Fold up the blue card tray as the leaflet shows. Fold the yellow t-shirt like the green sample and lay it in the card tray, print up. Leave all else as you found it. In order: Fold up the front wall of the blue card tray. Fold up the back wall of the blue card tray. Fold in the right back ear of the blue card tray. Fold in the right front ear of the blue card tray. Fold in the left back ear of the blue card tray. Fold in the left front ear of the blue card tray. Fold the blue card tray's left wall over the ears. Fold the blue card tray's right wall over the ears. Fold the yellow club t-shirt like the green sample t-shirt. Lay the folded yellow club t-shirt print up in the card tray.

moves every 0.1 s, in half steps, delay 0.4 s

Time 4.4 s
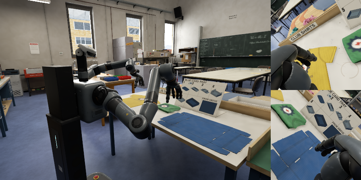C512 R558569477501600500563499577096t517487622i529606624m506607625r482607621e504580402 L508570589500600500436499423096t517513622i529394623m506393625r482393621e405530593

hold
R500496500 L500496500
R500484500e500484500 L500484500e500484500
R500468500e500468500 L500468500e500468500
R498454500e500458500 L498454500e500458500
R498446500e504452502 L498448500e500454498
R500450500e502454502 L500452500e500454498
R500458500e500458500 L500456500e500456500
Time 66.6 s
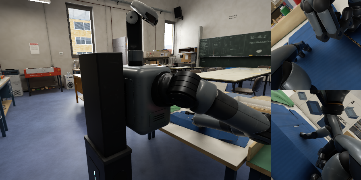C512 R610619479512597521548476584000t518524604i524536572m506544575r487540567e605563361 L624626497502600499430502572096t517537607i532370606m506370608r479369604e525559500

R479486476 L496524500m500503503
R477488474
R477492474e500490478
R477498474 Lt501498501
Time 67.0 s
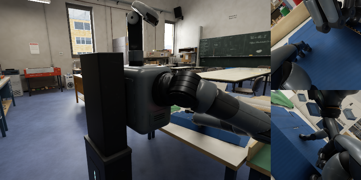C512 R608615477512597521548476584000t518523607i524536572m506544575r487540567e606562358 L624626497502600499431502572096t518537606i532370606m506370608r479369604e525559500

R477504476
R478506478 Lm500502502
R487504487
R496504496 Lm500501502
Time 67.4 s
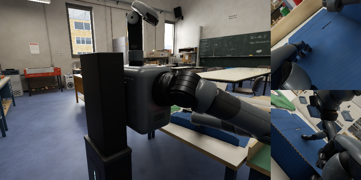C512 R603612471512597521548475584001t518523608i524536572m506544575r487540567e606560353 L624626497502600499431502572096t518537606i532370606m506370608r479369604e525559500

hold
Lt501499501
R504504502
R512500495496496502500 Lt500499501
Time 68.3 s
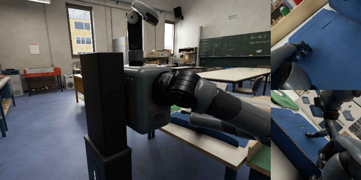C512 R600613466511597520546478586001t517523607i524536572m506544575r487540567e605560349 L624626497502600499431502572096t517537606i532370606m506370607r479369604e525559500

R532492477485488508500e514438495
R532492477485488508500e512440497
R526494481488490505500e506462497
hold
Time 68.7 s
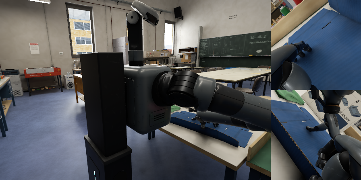C512 R605611460505599509540489591001t517523607i524536572m506544575r487540567e608550346 L624626497502600499431502572096t517537606i532370606m506369607r479369604e525559500

hold
hold
hold
Rt500504500i500507518 L498512498
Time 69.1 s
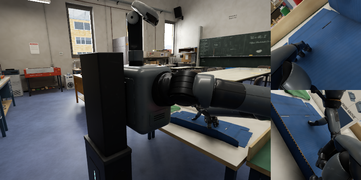C512 R611609455500600501533499594001t517523607i524536572m506544575r487540567e610539344 L624626497502600499431502572096t517537606i532370606m506368607r479369604e525559500

R504504502498500502500t499500500i502529534 L498502498
Rt500499500i502528530 L498492498t500499501m500502502
Rt500498500i502522517 L496484498
Ri501513506 L492478499t500501499m500501500
R498498500 L488480499m500499498
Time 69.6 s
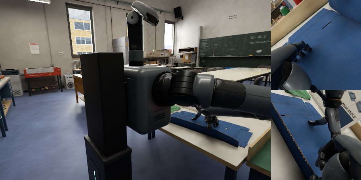C512 R611609455500600501533499594000t517525608i524538583m506544575r487540567e610539344 L624626497501600499431502572096t517536607i532370606m506368608r479369604e525559500

L486486499
Ri500501500 L488488499t500501499
L492492499
hold
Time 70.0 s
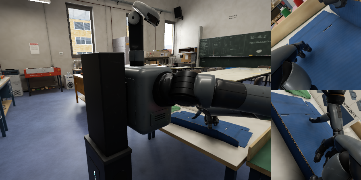C512 R611609455499600500533500594016t517523608i526567609m506544575r487540567e610539345 L623622497500600499431500572096t517536607i532370606m506370609r479369604e523558503

hold
hold
hold
hold
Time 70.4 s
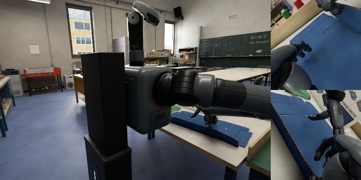C512 R611609455499600500533500594017t517523608i526570609m506544575r487540567e610539345 L621620497500600499431500572096t517536607i532370606m506369607r479369604e520558506

R498500500
R496498498
L502500500
hold
R500500498
hold
L498500498
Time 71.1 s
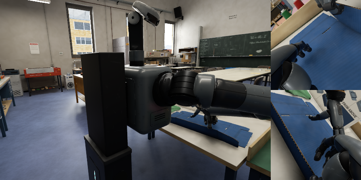C512 R611609455499600500533500594017t517523608i526570609m506544575r487540567e610539345 L621620497500600499431500572096t517536607i532370606m506369607r479369604e520558506

R498506498 L494500497
R496514496 L487502495500502500500
R494518497 L483502494
R496518496 L483500494500504500500
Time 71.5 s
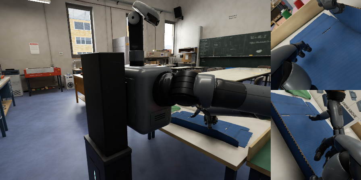C512 R611609455499600500533500594017t517523608i526570609m506544575r487540567e610538344 L621620497500600499431500572096t517536607i532370606m506369607r479369604e520558505

R496518496 L485500493
R495518494 L483502494500504500500e485498512
R493512491 L483502494
R489502487 L485500493500502500500
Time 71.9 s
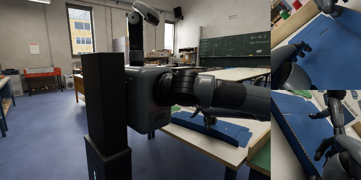C512 R610611454499600500533500594017t517523608i526570609m506544575r487540567e609540344 L619621496500600499431500573096t517536607i532370606m506369607r479369604e517559507

R486500485 L483500494500502500500
R484500484 L483500494500504500500
R484500484 L485502493
R486498483 L485502492500504500500
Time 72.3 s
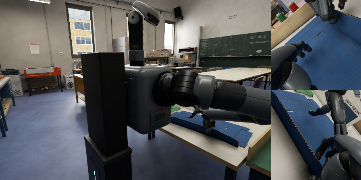C512 R609615453499600500533500594017t517523608i526570609m506544575r487540567e609542343 L616621495500600500433500574096t517536607i532370606m506369607r479369604e514559509

R486500483 L485500493
R484500484 L483500494500504500500
R484500484 L483502494
R486500483 L483502492
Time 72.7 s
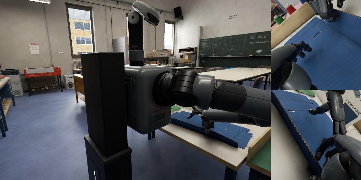C512 R606615449499600500533500594018t517523608i526570609m506544575r487540567e608542340 L612621493500600500435500576096t517536607i532370606m506369607r479369604e511560511

R484500484 L483500494500502502500
R486500483 L485500493500504500500
R486500483 L485500493498504500500
R486500485 L485502493498504500500
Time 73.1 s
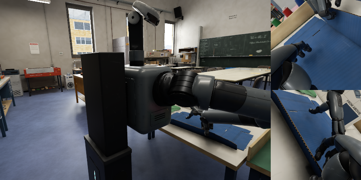C512 R603615446499600500533500594018t517523608i526570609m506544575r487540567e607541337 L609621492500600500437500577096t517536607i532370606m506369607r479369604e508561512

R489500491 L489502495
L496500498
hold
hold
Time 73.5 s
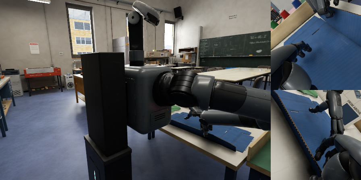C512 R599615442499600500533500594018t517523608i526570609m506544575r487540567e605541334 L606621490500600500438500579096t517536607i532370606m506369607r479369604e505562514

R510498501 L502502498
R521496504 L504504496502498500500
R525492505 L506504495
R525488505 L507504493500498500500
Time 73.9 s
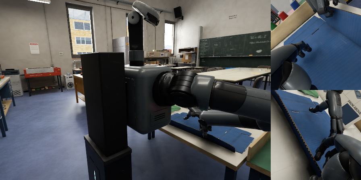C512 R598615441499600500533500594018t517523608i526570609m506544575r487540567e605540333 L604621490500600499439501579096t517536607i532370606m506369607r479369604e504562514

R523482506 L508504495
R523476506 L506506495
R525474509 L505506493500498500500
R532476513e507478509 L505504493
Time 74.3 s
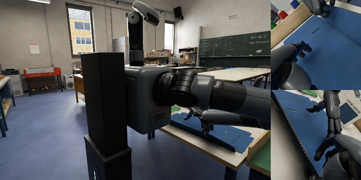C512 R602614442499600500533500594017t517523608i526570609m506544575r487540567e605539333 L605622489500600500439500579096t517536607i532370606m506369607r479369604e504562514

R540482522498494498500e512478521 L504504496
R548490531498488500500 L504506498
R552496537496486500500 L502506500
R558498540496486500500 L500506500
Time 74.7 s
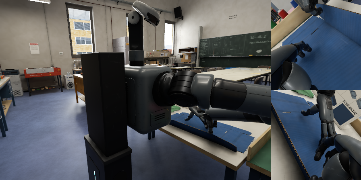C512 R607609443499600500533500594018t517523608i526570609m506544575r487540567e606536334 L606623488500600500438500578096t517536607i532370606m506369607r479369604e506563513

R561498542496486500500 L500506500
R561498542496486500500 L500506500
R561500542496486500500 L500504500
R561500542498486500500 L500504500
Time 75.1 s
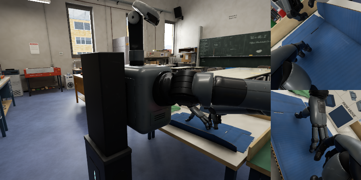C512 R617607449499600498527502596018t517523608i526570609m506544575r487540567e609532341 L607624487500600500437500578096t517536607i532370606m506369607r479369604e507563512

R559502542498486500500 L500506500
R559506544498486500500e507508568 L500508500
R557516548498492500500e504514576 L500508500
R560522552 L500510500
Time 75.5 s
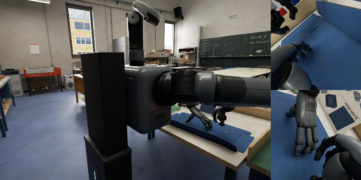C512 R630607458499600495517505598018t517523608i526570609m506544575r487540567e613532352 L607625487500600500437500578096t517536607i532370606m506369607r479369604e507563512

R558528554500500500500 L500512500
R558532556 L498514500
R554532553 L498516500m500501502
R549530549 L498518500
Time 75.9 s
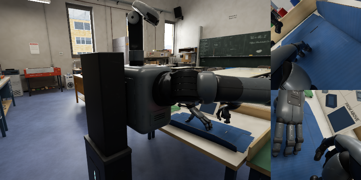C512 R643608468499600493508507599018t517523608i526570609m506544575r487540567e614534367 L607626487501600499437501578096t517537606i532370606m506368607r479369604e506564511

R547522545502500498500
R536518534 L498520500m500502503
R520512518e443508588 Lt499500500
R506512503e463506552 L498522500m500503503
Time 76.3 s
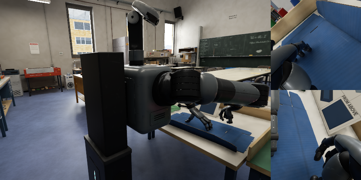C512 R655614479498600493508507599018t517523608i526570609m506544575r487540567e610542387 L607626487501600499437502578096t517537606i532370606m506368606r479369604e506564511

Re482504524 Lm500503503
hold
R504504502 Lm500503503
hold
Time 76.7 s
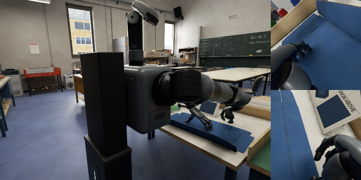C512 R662617486499600494507506600018t517523608i526570609m506544575r487540567e598545409 L607626487502600499437502578096t517537606i532370606m506368606r479369604e506564511

Lm500504503
Lm500504504
R504504502
Rt498492508 Lm500504504
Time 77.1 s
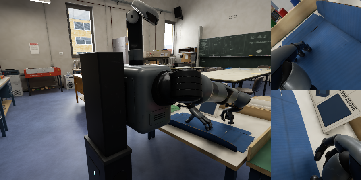C512 R662618485500600493508507599018t517523608i526570609m506544575r487540567e596545412 L607626487502600499437502578096t517537606i532370606m506368606r479369604e507564511

Rt498493508 L498524500
Rt497487507 Lm500505504
Rt497482504
Rt497482503
Rt497482501
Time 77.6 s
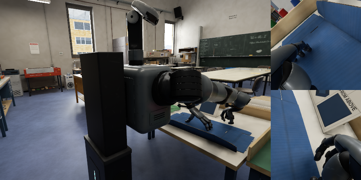C512 R662618486500600493508507599021t516519612i526570609m506544575r487540567e596545413 L607626487502600499437502578096t517537606i532370606m506368607r479369604e506564511

Rt498486500
Rt498489500
Rt499492500 Lm500506504
Rt499494500
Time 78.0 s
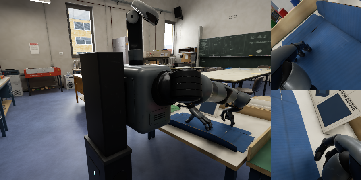C512 R662618486500600493508507599041t512499618i526570609m506544575r487540567e596545413 L607626487502600499437502578096t517537606i532370606m506368607r479369604e506564511

Rt499494499
Rt499494499
Rt499494498
Rt499495498
Rt499495497 Lt499499501m500506505
R504502502e493496513 L498522500e504506500
Re485494528 Lm500507505e502510504
Rt500499500e479498532 Le500518504
Re481504528 Le500522504
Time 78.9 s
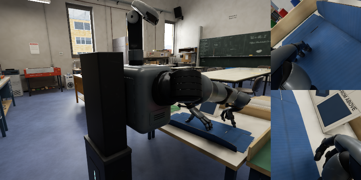C512 R662618485500600493508507599063t509477617i526570609m506544575r487540567e596545413 L608626487502600499437502578096t517537606i532370606m506368607r479369604e507564511

R502504502e484506524 Le500524504
R502504502e488508517 Le500524504
Re491508513 L498524500e502520502
R504504502e498506504 Le504514500
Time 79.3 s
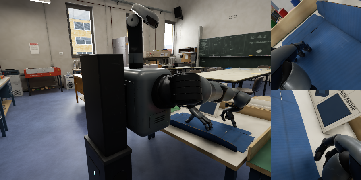C512 R662617486500600493508507599065t509475616i526570609m506544575r487540567e593545417 L607626487502600499437502578096t517537606i532370606m506368607r479369604e506565512

Lt500499501
hold
Lm500508504
hold
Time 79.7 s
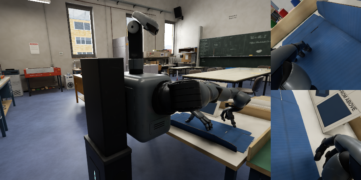C512 R662618486500600493508507599064t509476616i526570609m506544575r487540567e590546421 L607626487502600499437502578096t517537606i532370606m506368607r479369604e506569514

hold
Rt500496498
Rt500495497
R502502502 Lm500508505
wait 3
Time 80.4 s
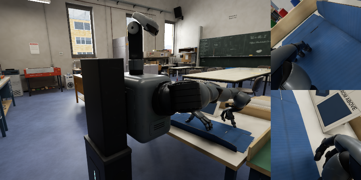C512 R662618486500600493508507599064t509476616i526570609m506544575r487540567e590547421 L608626487502600499437502578096t517537606i532370606m506368607r479369604e506570514

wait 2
Lt499498501
hold
Lm500508506
hold
Lt499498502m500509506
hold
R504506502
R506508503
hold
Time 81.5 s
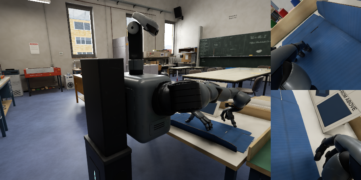C512 R662618486500600493508507599069t509472613i526570609m506544575r487540567e590546421 L607626487502600499437502578096t517537606i532370606m506368607r479369604e506570514

hold
Lt500498502
hold
hold
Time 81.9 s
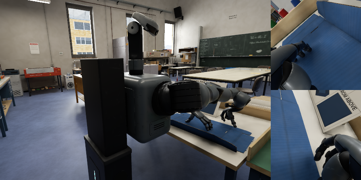C512 R662618486500600493508507599069t509472613i526570609m506544575r487540567e590547421 L607626487502600499437502578096t517537606i532370606m506369607r479369604e506570514

R506504501498502502500
R513504505496508502500
R519506506496516500500
R519506510496524498500
R518508514496528498500e519520472 Lm500509505
R512508517498528498500e533530454
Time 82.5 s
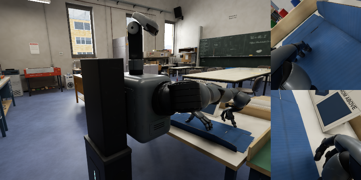C512 R663618486499600492509508599069t509472613i526570609m506544575r487540567e592548419 L607626487502600499437502578096t517537606i532370606m506368607r479369604e506570514

R507512513500526500500e527524455
R499512514504522500500e522520461
R493512513504518500500 Lm500509505
R495510509
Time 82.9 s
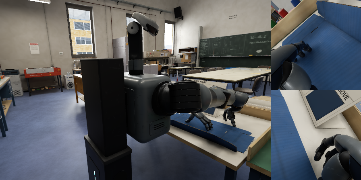C512 R666619488498599490527510596069t509472613i526570609m506544575r487540567e596551414 L607626487502600499437502578096t517537606i532370606m506368607r479369604e506570514

R498508502502504502500
hold
hold
R504510504 Lt499497502
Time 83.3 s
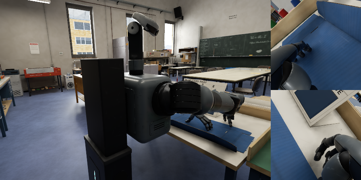C512 R665620491497600492541508591069t509472613i526570609m506544575r487540567e601556405 L608626487502600499437502578096t517537606i532370606m506369607r479369604e506570514

R504516504
R502520504
R502520502
R504518502
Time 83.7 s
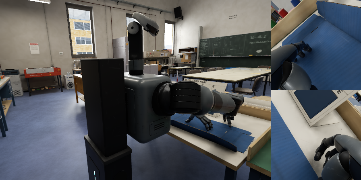C512 R664621491497600493541507591069t509472613i526570609m506544575r487540567e601557404 L608626487502600499437502578096t517537606i532370606m506369607r479369604e506570514

R504514502
R502512502t500499499
R502514502t500498499
hold
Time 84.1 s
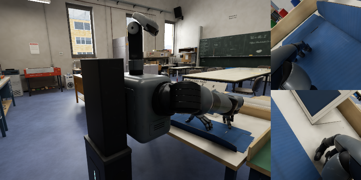C512 R664624491497600493541507591069t509472613i526570609m506544575r487540567e599557407 L608626487502600499437502578096t517537606i532370606m506369607r479369604e506570514

R502512500
R502512500498500500500
hold
hold
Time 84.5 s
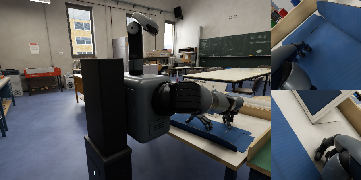C512 R665625491497600494541507591069t508471613i526569608m506544575r487540567e598557409 L608626487502600499437502578096t517537606i532370606m506369607r479369604e506570514

R502510498t500498498
R500510498
R500508496t500498498 Lt500497503
R498506496t499500500
